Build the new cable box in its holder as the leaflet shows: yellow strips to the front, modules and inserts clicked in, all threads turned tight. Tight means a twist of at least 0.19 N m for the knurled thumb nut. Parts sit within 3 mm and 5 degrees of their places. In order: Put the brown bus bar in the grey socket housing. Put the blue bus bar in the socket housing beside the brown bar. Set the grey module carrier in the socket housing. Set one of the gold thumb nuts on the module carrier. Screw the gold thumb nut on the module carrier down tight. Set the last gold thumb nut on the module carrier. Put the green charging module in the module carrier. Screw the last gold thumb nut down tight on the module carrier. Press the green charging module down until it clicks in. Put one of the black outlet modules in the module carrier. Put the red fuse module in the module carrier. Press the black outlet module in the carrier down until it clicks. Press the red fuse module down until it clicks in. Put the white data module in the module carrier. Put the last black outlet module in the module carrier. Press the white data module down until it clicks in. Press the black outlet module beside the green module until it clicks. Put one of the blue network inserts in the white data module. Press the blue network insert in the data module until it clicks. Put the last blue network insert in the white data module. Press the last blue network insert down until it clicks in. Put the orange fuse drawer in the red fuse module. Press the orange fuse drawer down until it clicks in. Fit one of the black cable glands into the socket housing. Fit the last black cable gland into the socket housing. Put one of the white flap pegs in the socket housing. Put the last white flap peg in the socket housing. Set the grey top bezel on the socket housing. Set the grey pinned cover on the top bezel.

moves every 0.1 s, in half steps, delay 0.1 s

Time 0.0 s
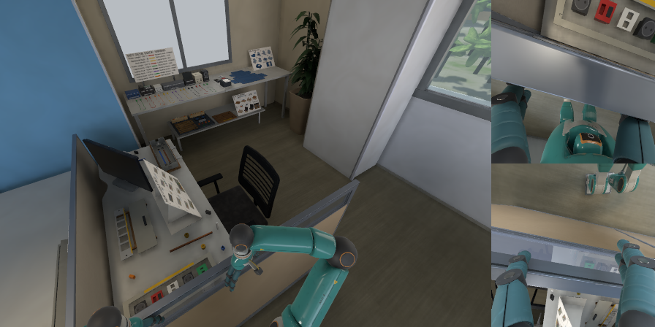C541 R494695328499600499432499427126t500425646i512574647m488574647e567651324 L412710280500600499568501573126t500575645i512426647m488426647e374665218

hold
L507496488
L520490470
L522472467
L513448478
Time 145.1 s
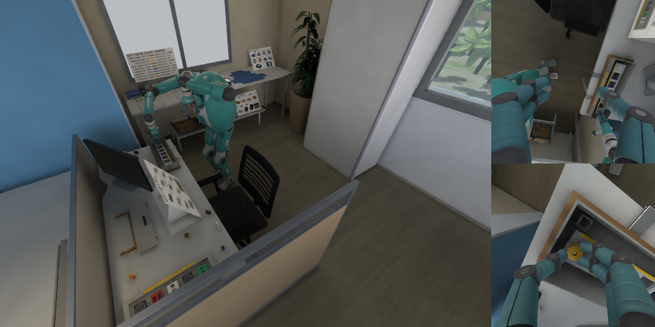C541 R303751616500600499591500459013t500484645i512517646m488512645e297668687 L400673586500600500425500433073t500546645i512456647m488456647e471630568

Rt500498499i500504500m500505500
Rt500498499i500504500
Rt500498499i500502500
Rt500498500
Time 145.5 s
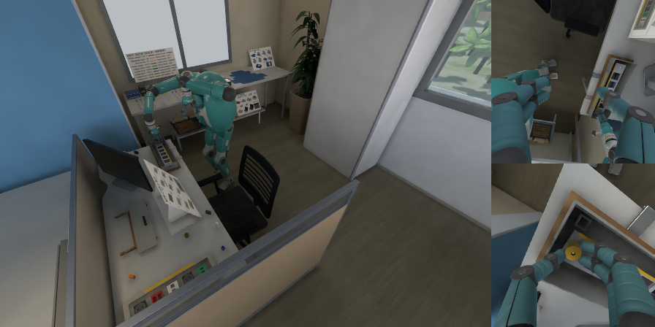C541 R304751616500600499591500458020t500481645i512520646m488516645e297668687 L400673586500600500425500433073t500546645i512456647m488456647e471630568

Rt500498500i500499500
Rt500498500
R498502503500476500500
R498502503502436501500t500498500
R497500501500408500500
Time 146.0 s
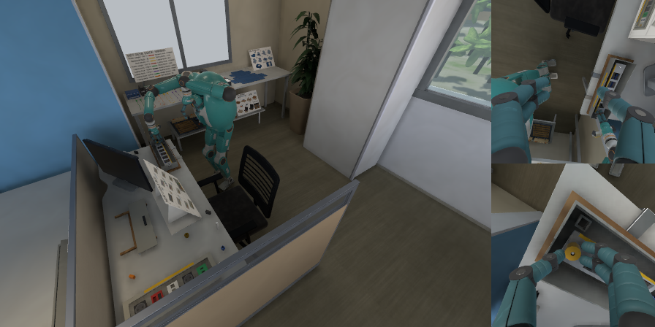C541 R304751616500600499594500465022t500480645i512520646m488517645e297668687 L400673586500600500425500433073t500546645i512456647m488456647e471630568

R499500497501398498500
R499500497501420498500t500501500
R500500500500462500500
Rt500500501m500501500
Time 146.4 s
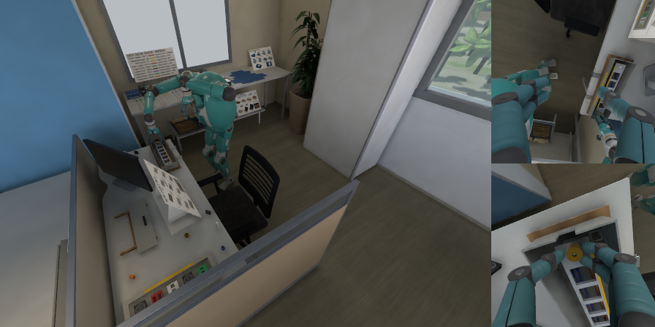C541 R303751616500600500595500531023t500479645i512520646m488517645e297668686 L400673586500600500425500433073t500546645i512456647m488456647e471630568

R500500500
hold
Rt500504500i500496500m500498501
Rt500505500
Rt500505500i500495500
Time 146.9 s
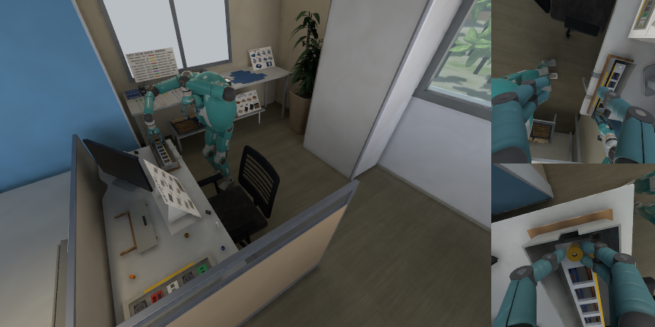C541 R303751616500600499594500535020t500481645i512519646m488517646e297668686 L400673586500600500425500433073t500546645i512456647m488456647e471630568

Rt500505500i500498500m500496500
Rt500499500i500501500m500496500
Rt500506498i500495499m500497499
Rt500517493i500486495m500489496
Rt500521490i500483493m500486494
Ri500485494
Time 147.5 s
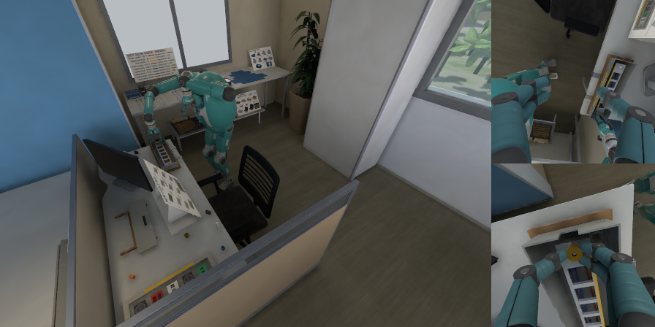C541 R303751616500600499594500535015t500484645i512516647m488515646e297668686 L400673586500600500425500433073t500546645i512456647m488456647e471630568

Rt500520491i500484494m500486494
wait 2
R500500500500516500500e501492498
R500500500500544500500
R501498503500562500500
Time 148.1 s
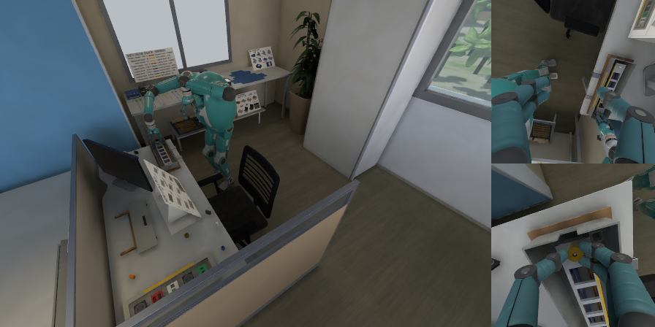C541 R303751616500600500597500526013t500485645i512516646m488515646e297668686 L400672586500600500425500433073t500546645i512456647m488456647e471629569

R501498503500566500500t500522489i500482493m500483493
R500500500499568502500t500525487i500482492m500480492
R501500498497570501500t500528485i500481492m500476490
R501498498498554499500t500527485i500485493m500475489
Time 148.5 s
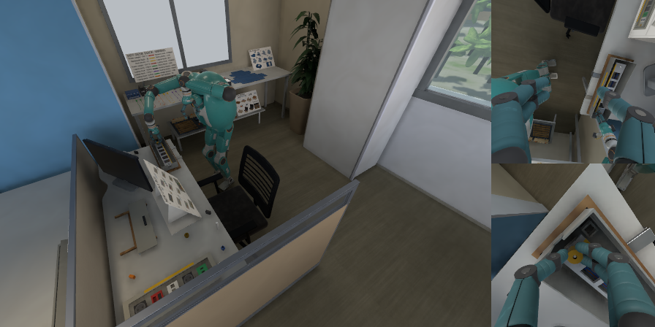C541 R303751617500600500597500476011t500485645i512510645m488517647e297668687 L400673586500600500425500433073t500546645i512456647m488456647e471629569

R499500497500530500500i500487493m500474488
hold
hold
Rt500521490i500491495m500480492
Rt500507497i500497498m500493498
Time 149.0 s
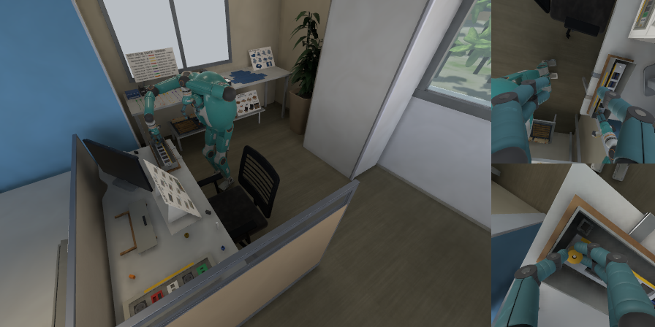C541 R304751617498600503593503463011t500485645i512510646m488517647e298668685 L400673586500600500425500433073t500546645i512456647m488456647e471629569

Rt500499500i500501500m500501500
Rt500498500i500503500m500502500
Rt500497499i500504500m500503500
Rt500496499i500506500m500504500
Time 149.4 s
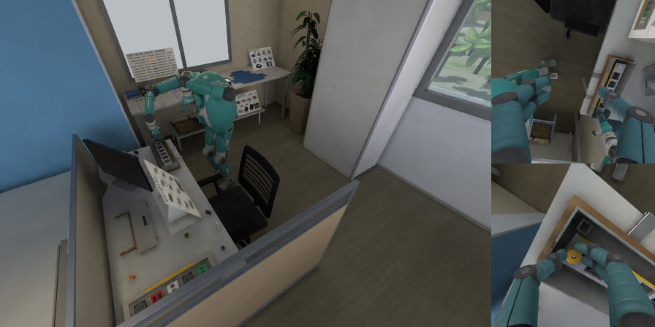C541 R304751617498600503593503462013t500484646i512509646m488519647e298668685 L400673586500600500425500433073t500546645i512456647m488456647e471629569

Rt500493500i500513501m500504500
Rt500493500i500515501m500501500
Ri500508501
Rt500495500i500502500
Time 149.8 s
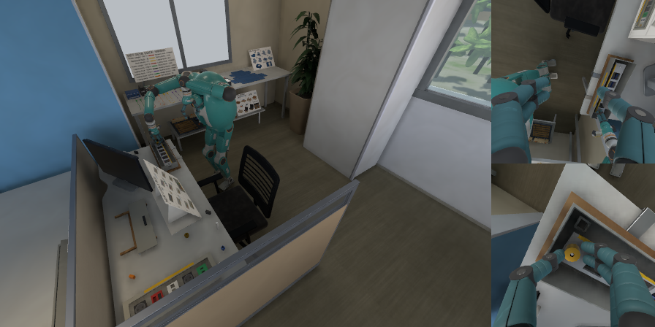C541 R304750616499600501591501459026t500479645i512522646m488522647e298668685 L400673586500600500425500433073t500546645i512456647m488456647e471629569

Rt500495500i500499500
Rt500495501
R494504506498494499500t500495501
R495504504499464497500
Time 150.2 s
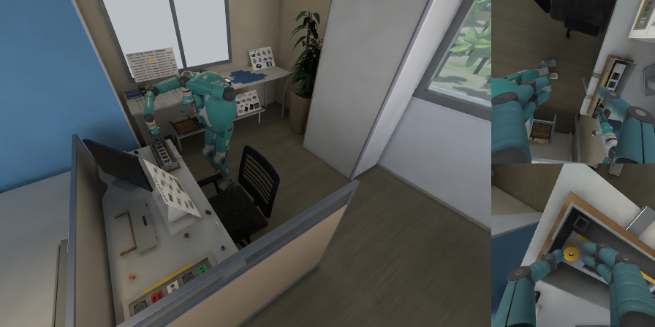C541 R304750616499600500591501459027t500478645i512522646m488522647e297668686 L400673586500600500425500433073t500546645i512456647m488456647e471629569

R493504503501430498500
R496502502500416500500
R500500500500420500500t500500501
R501500498500450500500t500503500
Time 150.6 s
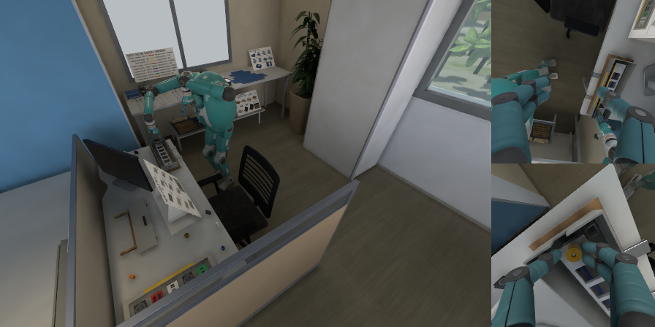C541 R303751616500600499600500509031t500473646i512522646m488522647e297668686 L400673586500600500425500433073t500546645i512456647m488456647e471630568

R501500498500484500500t500504500
hold
hold
Rt500505500i500496500m500495500
Rt500506500i500495500
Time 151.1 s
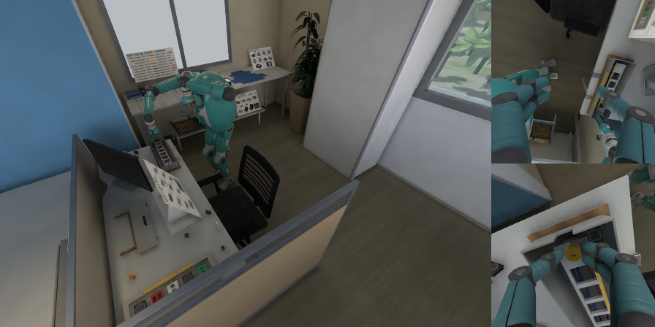C541 R303751616500600499597500523028t500477646i512522646m488522647e297668686 L400673586500600500425500433073t500546645i512456647m488456647e471629569

Rt500506500m500495500
Rt500501500i500495500m500495500
Ri500495500m500495500
Ri500498500m500495500
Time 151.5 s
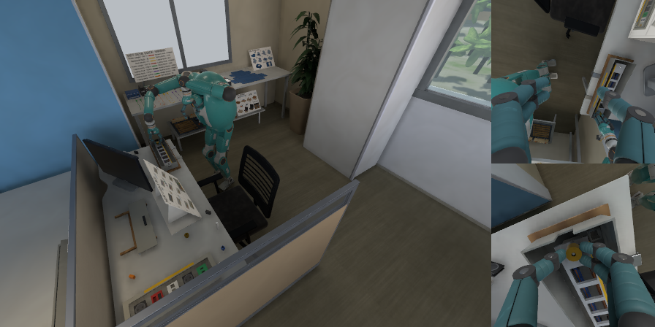C541 R303751616500600499597500523018t500482646i512517647m488516647e297668686 L400673586500600500425500433073t500546645i512456647m488456647e471629569

Ri500501500m500497500
Rt500513495i500492497m500493497
Rt500523490i500484494m500486493
Ri500484494m500485493
hold
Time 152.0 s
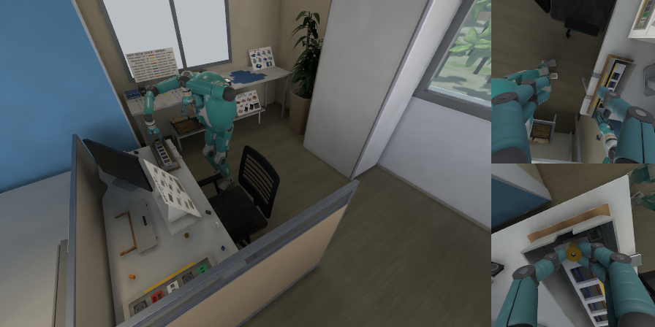C541 R303751616500600499597500523014t500483645i512515646m488513647e297668686 L400673586500600500425500433073t500546645i512456647m488456647e471630569

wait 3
R500500500500504500500
R499500502500524500500
R501498503500546500500
R501498503500556500500t500523489i500483493m500483492
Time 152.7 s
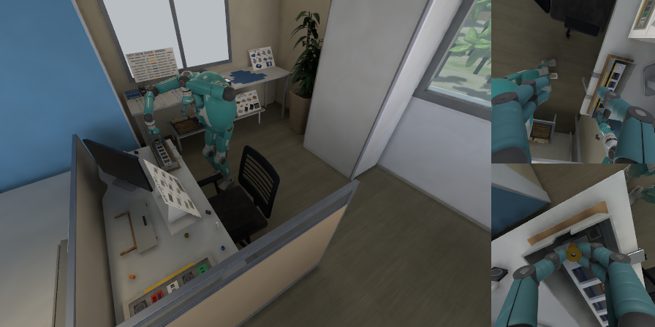C541 R303751616500600499599500511013t500483645i512514646m488513646e297668686 L400673586500600500425500433073t500546645i512456647m488456647e471629569

R501500503500558500500t500525487i500482492m500480491
R500500500498560499500t500528485i500480491m500477489
R499498497497556501500i500482491m500475488
R499498497499534502500i500486493m500474488
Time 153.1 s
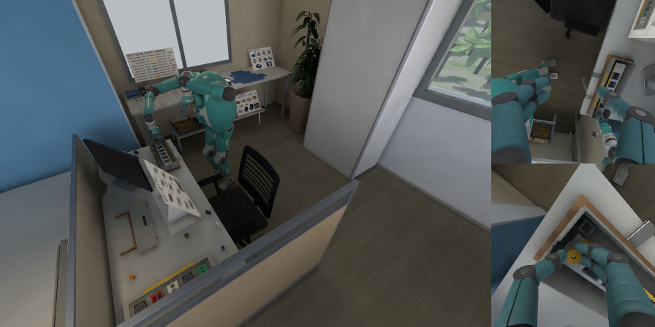C541 R304751617500600500595500469012t500484645i512510645m488516647e297668687 L400673586500600500425500433073t500546645i512456647m488456647e471629569

R498500496498518499500
hold
hold
hold
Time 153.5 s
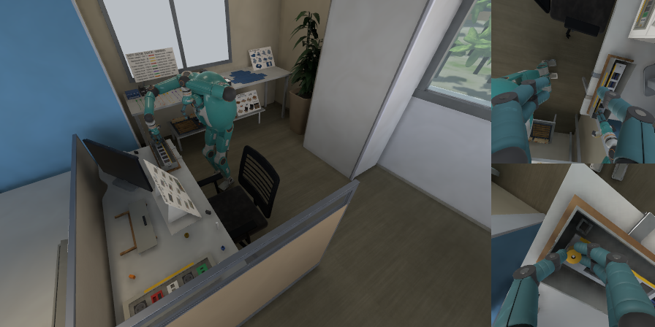C541 R304751617498600503592503462012t500484645i512509645m488516647e298668685 L400673586500600500425500433073t500546645i512456647m488456647e471629569

hold
Rt500514494i500493497m500486495
Rt500501500i500499500m500499500
Rt500499500i500502500m500501500
Rt500498500i500503500m500503500
Rt500497499i500503499m500504500
Rt500494499i500509500m500506500
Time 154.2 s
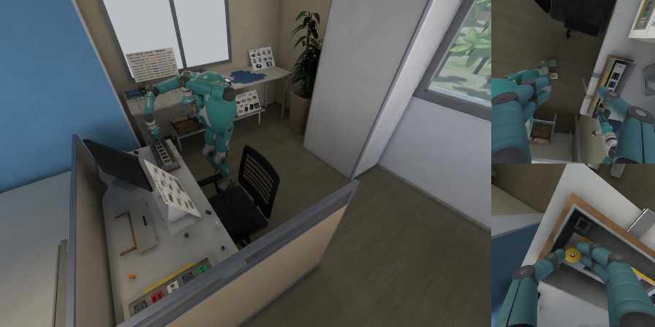C541 R304750616499600501591501459017t500481646i512513646m488518647e297668686 L400673586500600500425500433073t500546645i512456647m488456647e471629569

Rt500493499i500511500
Rt500494500i500508501
Rt500494500
R492502505t500494500
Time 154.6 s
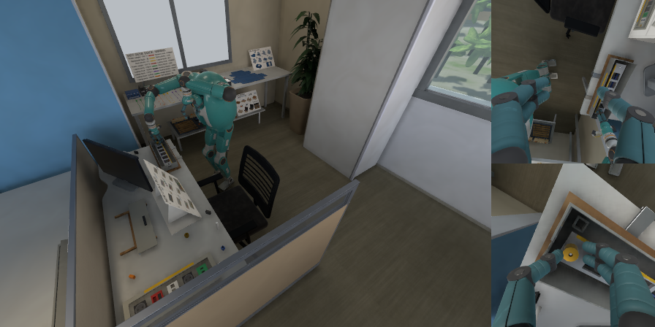C541 R304750616499600500591501458028t500477645i512522646m488523647e297668686 L400673586500600500425500433073t500546645i512456647m488456647e471630569

hold
Rt500494501
R494504506500484500500t500493501
R492504505500456500500t500493502e496494502
R492504505500436500500
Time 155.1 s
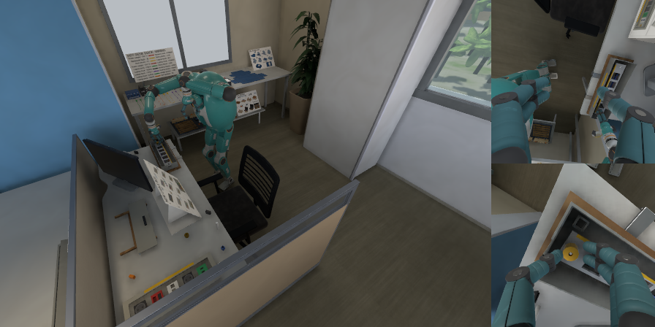C541 R304750616499600500593500462030t500476644i512523647m488523647e297668686 L400673586500600500425500433073t500546645i512456647m488456647e471629569

R496502502501432498500
R499500502501446498500
R500500500500474500500t500504500
Rt500506500
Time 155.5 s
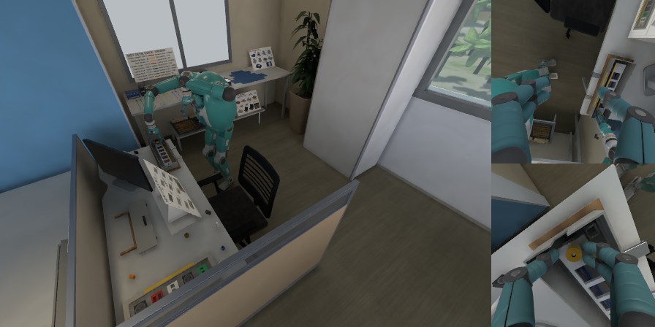C541 R303751616500600500600500507036t500470646i512523647m488523647e297667686 L400673586500600500425500433073t500546645i512456647m488456647e471630568

hold
Rt500503499
R500488500t500492499i500509500m500509499
R500466500t500487500i500514500m500514500
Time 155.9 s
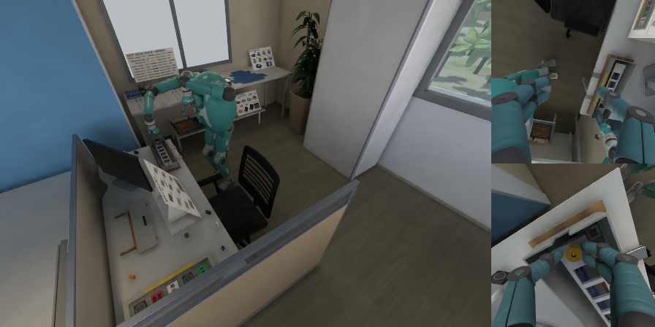C541 R303751616500600500600500509030t500476646i512523647m488523647e297667686 L400673586500600500425500433073t500546645i512456647m488456647e471630568

R497450512500488500500t500488500m500512500
R494446538500468500500m500507500
R490460557501452498500
R487482565501444498500
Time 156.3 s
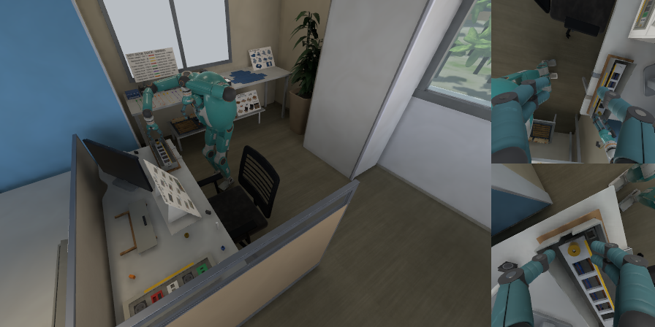C541 R303741620499600499598501521055t500463646i512536647m488535647e294661691 L400673586500600500425500433073t500546645i512456647m488456647e471630568

R484498565501440498500
R480502560501438498500
R478500552501438498500
R474500547502438501500
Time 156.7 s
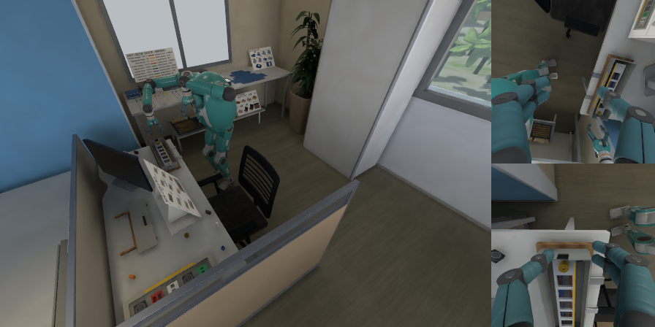C541 R299739634500600499579500562057t500462645i512536647m488536647e289658705 L400673586500600500425500433073t500546645i512456647m488456647e471630568

R471500541502440501500
R471502534501440498500
R468500527501438498500
R463500522500438500500
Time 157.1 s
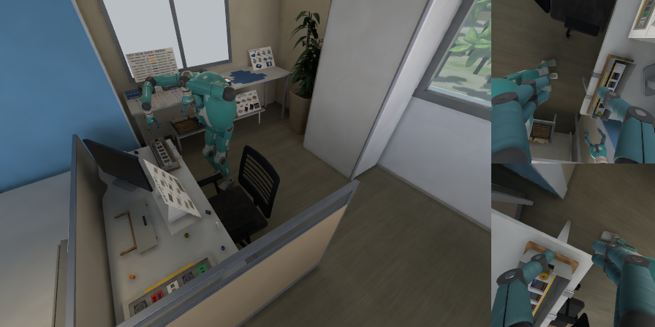C541 R293739643501600500542500591057t500462645i512536647m488536647e287657714 L400673586500600500425500433073t500546645i512456647m488456647e471630568

R462500517500438500500e499492513
R460500509502438501500
R455500501502438501500
R454502496501438498500
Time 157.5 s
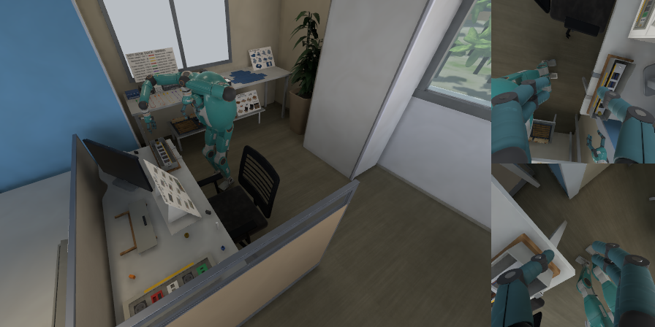C541 R285739647500600500496500600057t500462645i512536647m488536647e287656717 L400672586500600500425500433073t500546645i512456647m488456647e471629569

R452500490500438500500
R451500485500438500500
R455500482500446500500
R464500486500458500500
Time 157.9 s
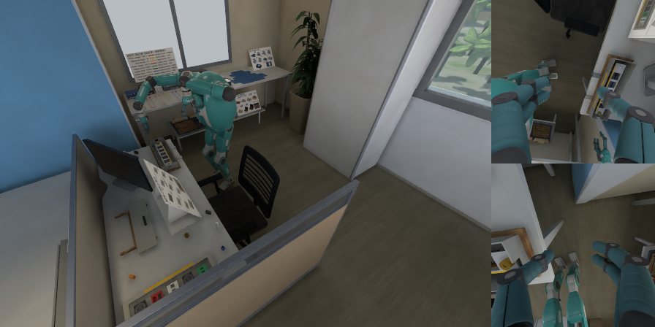C541 R274739645501600500450500587057t500462645i512536647m488536647e287657715 L400673586500600500425500433073t500546645i512456647m488456647e471630569

R477500491500474500500
R491500495
R498500499499498502500
R500500500
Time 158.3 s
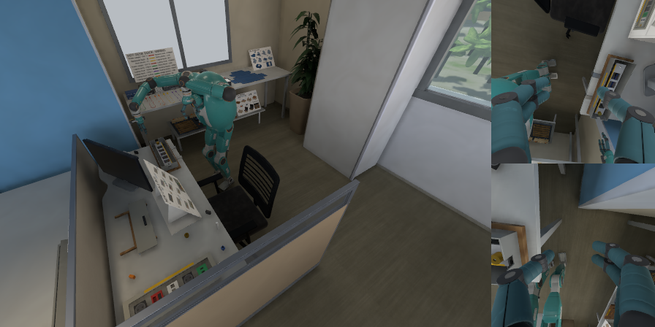C541 R269739643501600500433501575057t500462645i512536647m488536647e288659711 L400673586500600500425500433073t500546645i512456647m488456647e471630568

hold
B499500499
B496502497
B492505493
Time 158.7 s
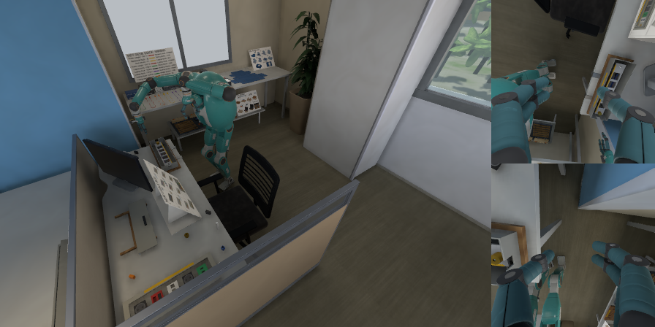C541 R269739643500600500433500574057t500462645i512536647m488536647e288659712 L400673586500600500425500433073t500546645i512456647m488456647e471629569

B488508489
B484511485
B480513482
B476515478
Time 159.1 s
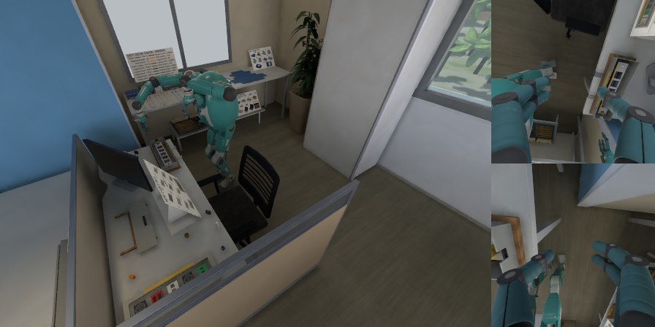C541 R273739649501600500436500577057t500462645i512536647m488536647e294659717 L403673588500600500423500436073t500546645i512456647m488456647e473629568

B472518475
B468521472
B465523469
B462525465
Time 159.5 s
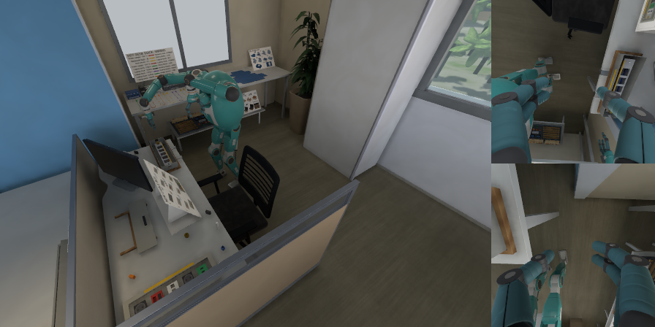C541 R284739664501600500442501581057t500462645i512536647m488536647e311659730 L409673593500600500419500442073t500546645i512456647m488456647e478630568

B459527462
B456529460
B453532457
B451534455
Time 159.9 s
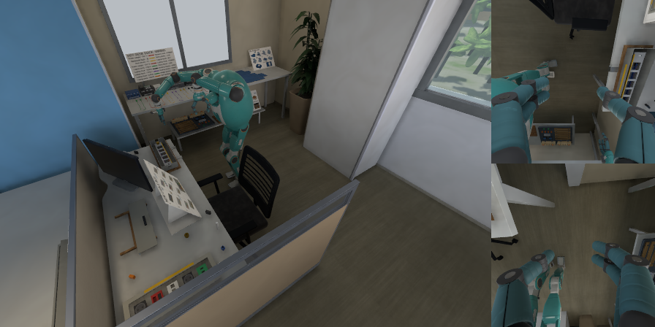C541 R303739684501600500451501587057t500462645i512536647m488536647e337659747 L419673599500600500412500452073t500546645i512456647m488456647e484630566

B449535454
B447536451
B444538449
B443539448
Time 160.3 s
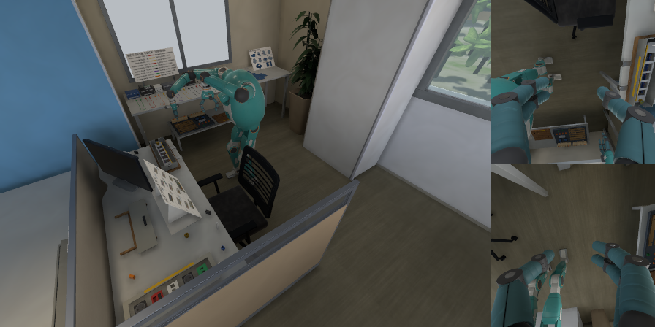C541 R331739706500600500465501594057t500462645i512536647m488536647e373659763 L433673605500600500406500465073t500546645i512456647m488456647e493630563

B442539447
B441540446
B441541446
B441542445
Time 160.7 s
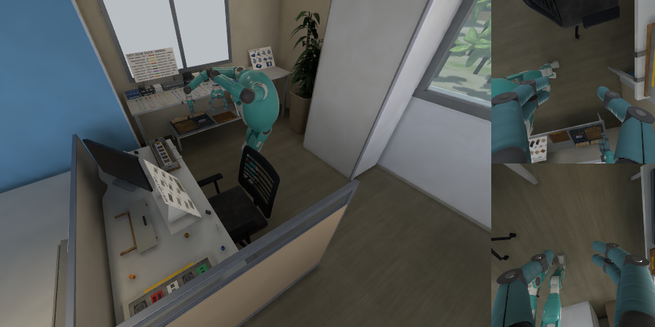C541 R365739726500600499481501598057t500462645i512536647m488536647e417659775 L449673609500600500402500481073t500546645i512456647m488456647e502630558

B440542444
B439542444
B440541445
B441540446
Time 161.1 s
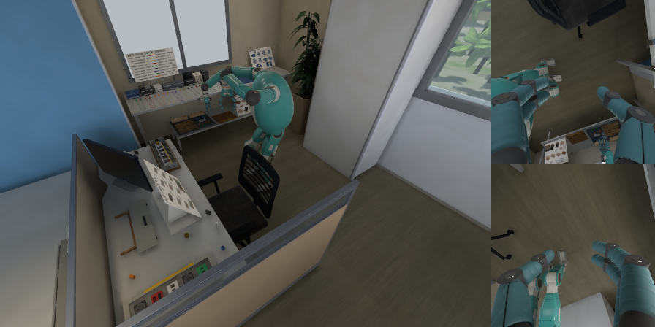C541 R404739740500600499498501600057t500462645i512536647m488536647e463659780 L467673611500600500400500498073t500546645i512456647m488456647e510630551

B442540447
B444539448
B445538449
B446537450
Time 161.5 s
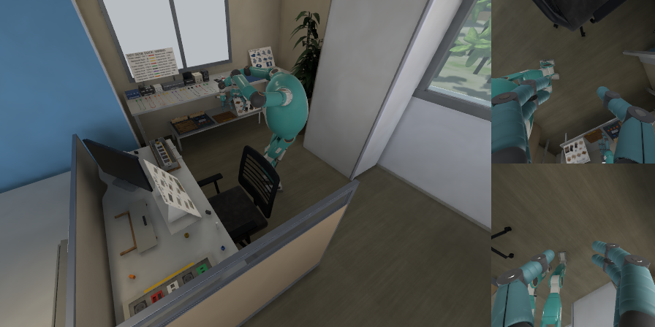C541 R444739747500600499514501599057t500462645i512536647m488536647e508659776 L484673609500600500401500514073t500546645i512456647m488456647e516630544

B448535452
R497500501501500498500 B449534454
B453532457
B455530459
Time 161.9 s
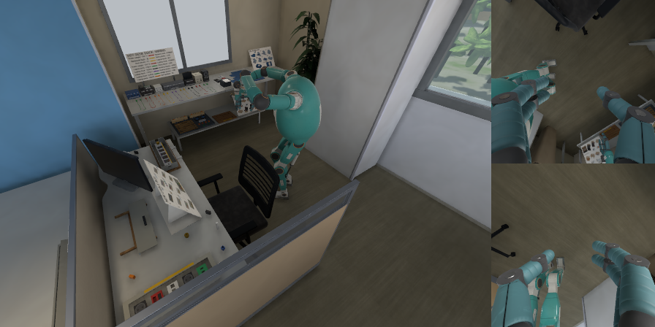C541 R480739748500600500529500596057t500462645i512536647m488536647e548659767 L499673605500600500404500529073t500546645i512456647m488456647e521630536

B457528461
B461526464
B464524467
B467521470
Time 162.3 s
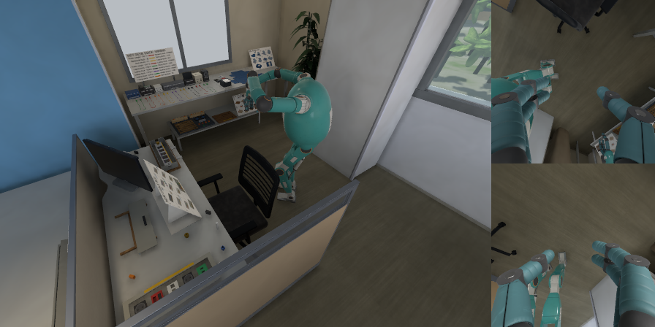C541 R509739744500600500540500591057t500462645i512536647m488536647e579659755 L511673601500600500409500541073t500546645i512456647m488456647e524630529

B470519474
B474517477
B478514480
B482511483
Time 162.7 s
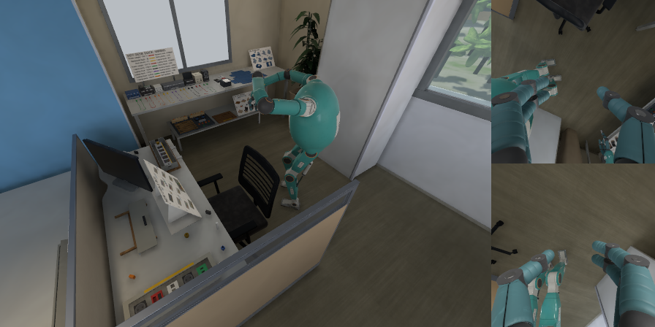C541 R528739740500600500548500588057t500462645i512536647m488536647e599659745 L519673597500600500412500548073t500546645i512456647m488456647e526630524

R499502502 B486509487
B490507491
B494504495
hold
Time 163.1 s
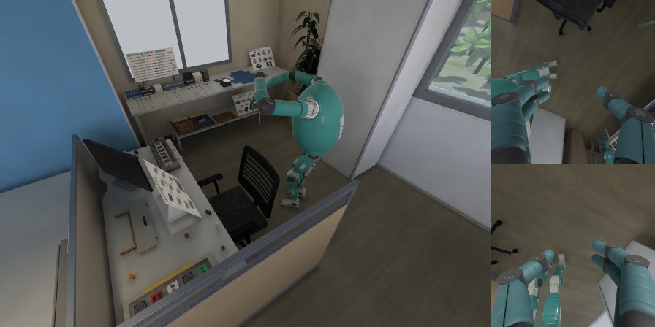C541 R538739737500600500552500586057t500462645i512536647m488536647e609659739 L522673595500600500414500552073t500546645i512456647m488456647e526630522

B497501500
B494504501
B489507501
B485509500
